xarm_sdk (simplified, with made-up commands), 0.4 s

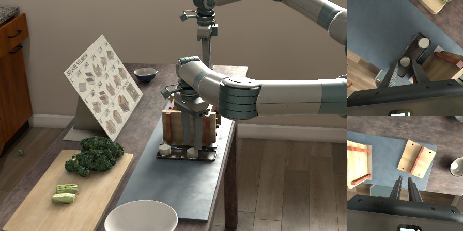R 644 -286 164, 0 0 -100, 0 -100 0, 20. L 625 166 68, 0 0 -100, 70 -71 0, 49. Base. Camera 303 1793 976, 20 -88 -44, -98 -20 -5
right.set_servo_cartesian([644.3, -286.3, 163.6, 179.9, 0.0, 0.1])
right.set_gripper_position(134)
left.set_servo_cartesian([625.1, 165.9, 67.7, -179.9, -0.1, 44.7])
left.set_gripper_position(326)
base.move(0.0, 0.0, 0.0)

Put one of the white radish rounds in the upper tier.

right.set_servo_cartesian([643.9, -286.2, 163.9, 179.9, 0.0, 0.1])
left.set_servo_cartesian([625.7, 164.5, 65.8, -179.9, -0.1, 44.7])
base.move(0.1, 0.0, 0.0)
